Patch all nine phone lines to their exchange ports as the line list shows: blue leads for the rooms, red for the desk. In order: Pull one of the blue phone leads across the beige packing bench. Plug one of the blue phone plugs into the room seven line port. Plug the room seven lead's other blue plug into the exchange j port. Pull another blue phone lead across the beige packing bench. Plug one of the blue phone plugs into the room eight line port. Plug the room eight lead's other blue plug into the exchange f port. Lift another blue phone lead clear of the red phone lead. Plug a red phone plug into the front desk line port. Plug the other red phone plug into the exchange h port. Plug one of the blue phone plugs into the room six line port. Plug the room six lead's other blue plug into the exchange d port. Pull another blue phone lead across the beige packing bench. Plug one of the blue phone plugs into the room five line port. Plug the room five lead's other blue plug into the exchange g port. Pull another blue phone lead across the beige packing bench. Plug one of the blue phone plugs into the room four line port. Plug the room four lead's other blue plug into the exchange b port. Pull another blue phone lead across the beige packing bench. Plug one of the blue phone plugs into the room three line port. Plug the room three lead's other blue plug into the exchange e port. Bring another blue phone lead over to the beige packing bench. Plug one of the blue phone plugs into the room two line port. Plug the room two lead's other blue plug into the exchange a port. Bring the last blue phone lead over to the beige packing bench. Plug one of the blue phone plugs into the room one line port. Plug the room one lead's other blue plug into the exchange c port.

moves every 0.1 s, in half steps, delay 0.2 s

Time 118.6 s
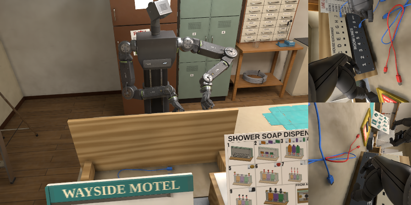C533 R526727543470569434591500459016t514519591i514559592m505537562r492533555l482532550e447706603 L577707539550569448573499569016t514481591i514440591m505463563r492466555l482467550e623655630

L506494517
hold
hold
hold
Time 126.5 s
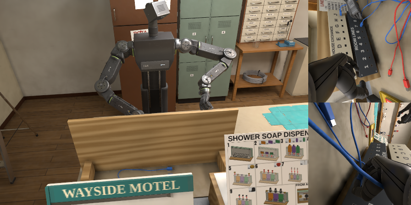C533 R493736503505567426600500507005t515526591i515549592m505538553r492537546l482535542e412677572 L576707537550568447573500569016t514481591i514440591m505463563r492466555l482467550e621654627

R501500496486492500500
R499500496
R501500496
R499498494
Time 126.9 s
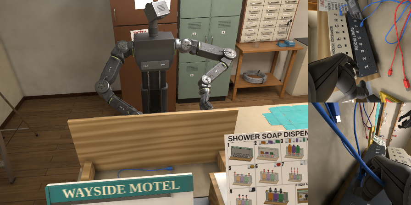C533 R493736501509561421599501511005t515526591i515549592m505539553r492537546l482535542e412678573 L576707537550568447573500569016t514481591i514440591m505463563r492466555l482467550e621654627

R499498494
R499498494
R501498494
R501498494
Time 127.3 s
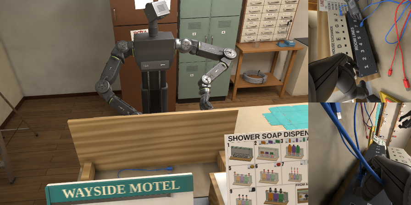C533 R493736500509561421599501512005t515526591i515549592m505539553r492537546l482535542e413678572 L576707537550568447573500569016t514481591i514440591m505463563r492466555l482467550e621654627

R499498492t500512495i502488493m500499500r500500501
R499498490t500514493i503486491
R499498490t500516492i502484490
Rt500518490i501483488
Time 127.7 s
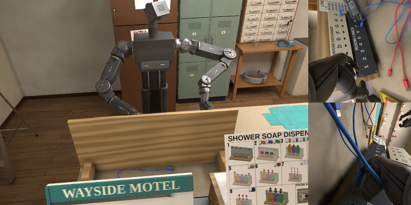C533 R494736499509561421599501512005t516526590i518549592m505538553r492536547l482535542e414677571 L576707537550568447573500569016t514481591i514440591m505463563r492466555l482467550e621654627

Rt502520489i503481486
Rt502522487i504479484
hold
hold
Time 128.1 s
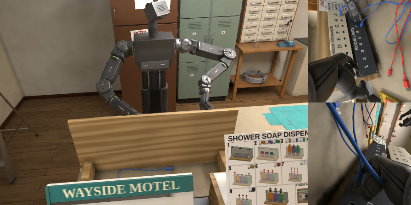C533 R494736499509561421599501512005t515526590i516549592m505538553r492536547l482535542e414677571 L576707537550568447573500569016t514481591i514440591m505463563r492466555l482467550e621654627

R498500500t501512494i502488493
R498500502t500500499i500499500
R497500510t500499500i500501500
R496500518t500498500i500502500
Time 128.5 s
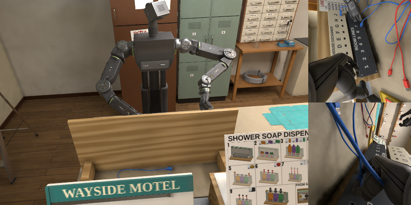C533 R494736499509561421599501512005t515526590i515549592m505538553r492536547l482535542e414677571 L576707537550568447573500569016t514481591i514440591m505463563r492466555l482467550e621654627

R495500528t500497500i500502500
R494500533t500497500i500502500
R495500526t500498500
Rt500501500i500503499m500499503r500500501l500499501
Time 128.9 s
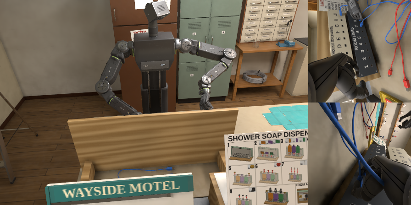C533 R493737502509561421599501512009t515523590i515551592m505538553r492536547l482535542e412679574 L576707537550568447573500569016t514481591i514440591m505463563r492466555l482467550e621654627

Rm500500505r500498505l500498504
Rt499503500i500496500m500499509r500497508l501498508
Rt499505500r500498507
Rt499505500
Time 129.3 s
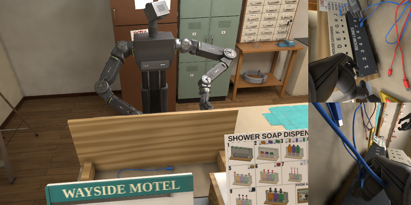C533 R493737504509561421599501512009t515524590i515553592m505537558r492534551l482533546e411680575 L576707537550568447573500569016t514481591i514440591m505463563r492466555l482467550e621654627

Rt500504500i500497500l500500501
hold
Rt500502500
Rt500503500
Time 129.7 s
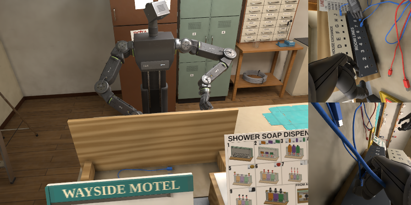C533 R493737504509561421599501512001t514529591i515548592m506536562r492534555l482533550e411680575 L576707537550568447573500569016t514481591i514440591m505463563r492466555l482467550e621654627

Rt500500499i500498499
Rt501504498i501494497m500500499r500500499l500500498
R499498496t500500499i500499499m500501500r500500501l501500500
R499498490t500501501i500501501m500500501r500500501l501500500
R500498484i500503501r500500501l500500501
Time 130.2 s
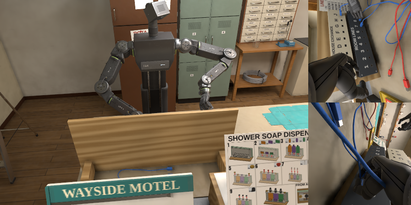C533 R493737504509561421599501512000t515531590i516545591m506536562r492534555l482533549e411680575 L576707537550568447573500569016t514481591i514440591m505463563r492466555l482467550e621654627

R501498480i500502501
R499498480t499501501
R499498478
Rt498500500i500498499m500500499r500500499
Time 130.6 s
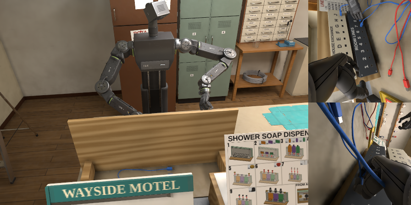C533 R493737502509561421599501512000t517532590i516548592m506536563r492534556l482533550e412678573 L576707538550568447573500569016t514481591i514440591m505463563r492466555l482467550e621654627

R498498482t498503499i500495498m500500498r500500498l500500498
Rt499506497i501492496m500500497r500500497l501500498
Rt499509496i501491496m500500497
Rt499510496i502490496m500500497r500500498l501500498
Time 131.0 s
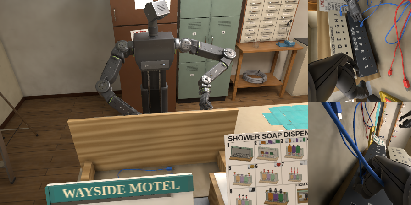C533 R493737500509561421599501512000t517532589i516547590m506536561r492534555l482533549e413678572 L576707537550568447573500569016t514481591i514440591m505463563r492466555l482467550e621654627

Rt499509496i502491496r500500498
R497498496t499505498i501495498m499500500r500500499l500500499
R498498502t498497501i499503500m500500502r500500502l500500501
R498492512t497490503i497509501m500500504r500500502l500500503
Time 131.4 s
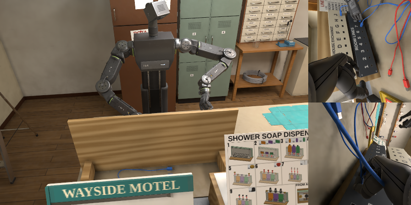C533 R493737500509561421599501512000t517534588i518545590m506536558r492534552l483533547e413678572 L576707538550568447573500569016t514481591i514440591m505463563r492466555l482467550e621654627

R499484522t498490503i498509502
R498474548t498490502i499507501r500500502
R494468576t499496501i499503501
R493468604t500499500
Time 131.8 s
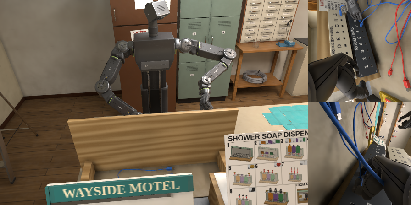C533 R493735502509561421599501512007t515525590i515554591m505536562r492534554l482533550e410679574 L577707537550569447572500569016t514481591i514440591m505463563r492466555l482467550e621654627

R495476620502496498500t499498500i499503500
R505494634506488499500t500497500i500504500
R515512637512480500500
R521542620514478502500t500498500
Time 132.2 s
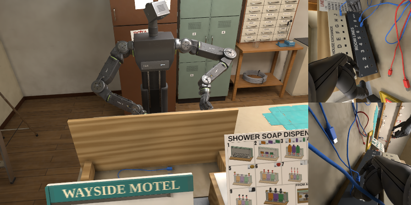C533 R492731520510562422599501513012t514522591i514557592m505536562r492534555l482533550e401683585 L576707537550568447573500569016t514481591i514440591m505463563r492466555l482467550e621654627

R519566591514480502500
R513568554
R507554527
R501530510502498500500
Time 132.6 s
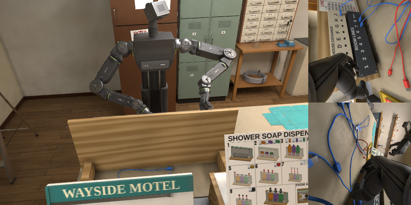C533 R496738539518567428597500524015t514520591i514559592m505536562r492534555l482533550e400686589 L576707537550568447573500569016t514481591i514440591m505463563r492466555l482467550e621654627

hold
hold
hold
R500506498500502500500
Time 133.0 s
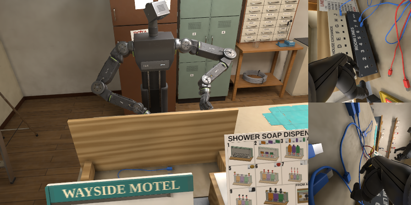C533 R496744541519568429597500526016t514520591i514559592m505536562r492534555l482533550e401687590 L576707537550568447573500569016t514481591i514440591m505463563r492466555l482467550e621654627

R503514494500504500500
R506526487500508500500
R506536481500510500500
R506538483500510500500
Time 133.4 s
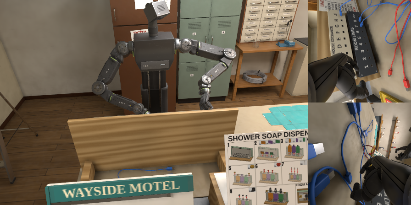C533 R497746540517568429597500524016t514520591i514559592m505536562r492534555l482533550e403689590 L576707537550568447573500569016t514481591i514440591m505463563r492466555l482467550e621654627

R503536490
R501526496
R498516500
R500508502
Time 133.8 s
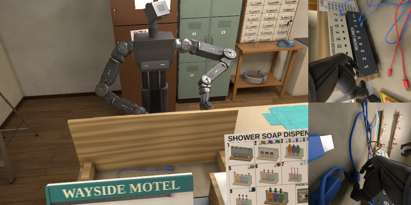C533 R498753537514568429598500520016t514520591i514559592m505536562r492534555l482533550e407693592 L576707537550568447573500569016t514481591i514440591m505463563r492466555l482467550e621654627

hold
hold
hold
Rt501505500i500495500
hold
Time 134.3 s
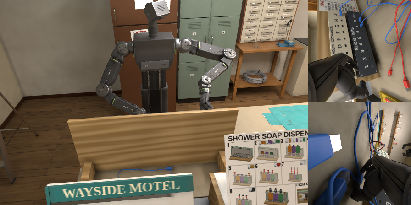C533 R498753537514568428598500520015t513520591i514559592m505536562r492534555l482533550e408693592 L576707537550568447573500569016t514481591i514440591m505463563r492466555l482467550e621654627

hold
Ri501495500
Ri501495500
Rt501502500i501495500
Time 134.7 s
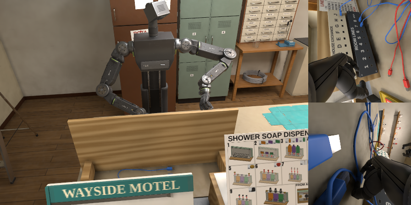C533 R498753537514568428598500520009t514524591i514555592m505536562r492534555l482533550e408693592 L576707537550568447573500569016t514481591i514440591m505463563r492466555l482467550e621654627

R496502501500502500500t501503500i501495500
Rt501503500i501495500
Rt501504500i500499500
Ri500500499
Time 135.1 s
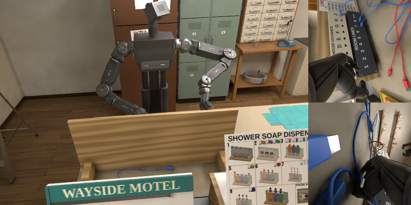C533 R498753537514568428598500519006t514525591i515552592m505536562r492534555l482533550e408693592 L576707537550568447573500569016t514481591i514440591m505463563r492466555l482467550e621654627

hold
Rt501504499
hold
Ri500499500
Rt501504500
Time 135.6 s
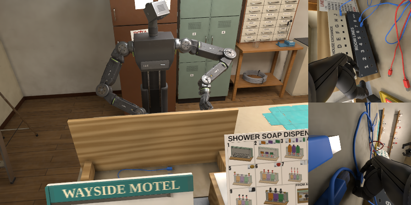C533 R498753537514568428598500519005t514527591i515554592m505536562r492534555l482533550e408693593 L576707537550568447573500569016t514481591i514440591m505463563r492466555l482467550e621654627

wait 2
Rt501502498i501496498
Rt502511493i502488493m500500498r500500498l500500498
Rt503519488i504481488m500500497
Rt504521487i505480487r500500497
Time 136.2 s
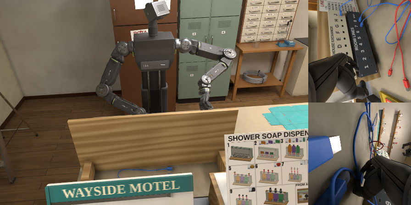C533 R498753537514568428598500519005t514527591i515554592m505536562r492534555l482533550e408693592 L576707537550568447573500569016t514481591i514440591m505463563r492466555l482467550e621654627

Rm500500497l501500498
Ri504482489m500500497r500500498
Rr500500498l501500498
Rm500500497r500500498l500500498
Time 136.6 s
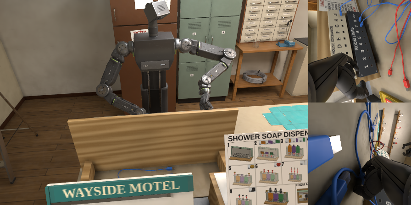C533 R498754537514568428598500519001t514530589i515551590m506536558r492534552l483533547e408693593 L576707537550568447573500569016t514481591i514440591m505463563r492466555l482467550e621654627

hold
Rt503516491i504483490
Rt501506498i501492496m500500503r500500501l500500501
Rt500494501i500504500m500500505r500500503l500500503
Rt500490501i499508501m500500506l500499503
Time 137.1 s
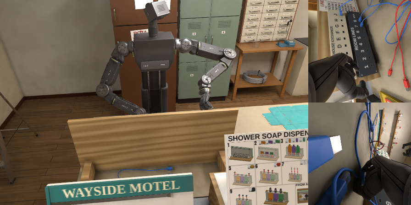C533 R498753537514568428598500519001t514530589i515551590m506536555r492533550l482533545e408693593 L576707537550568447573500569016t514481591i514440591m505463563r492466555l482467550e621654627

Rt500489501i499509501m500500505
Rt500490501i499508501r500500502l500500502
Rt500493501i499506501
hold
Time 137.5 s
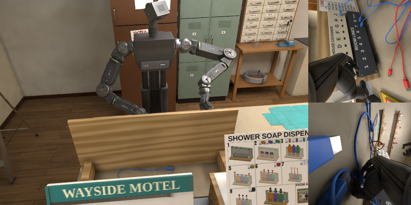C533 R498753537514568428598500519014t514521590i514558591m506536562r492533553l482532548e408693593 L576707537550568447573500569016t514481591i514440591m505463563r492466555l482467550e621654627

R500496500t501501500i500498500
R500488500500498500500t501509499i501491498m500500498r499501499l500500499
R497472506t502515496i503485495m500500497r500500498l500500498
R496456516t502517494i503485493r500500497l501500498
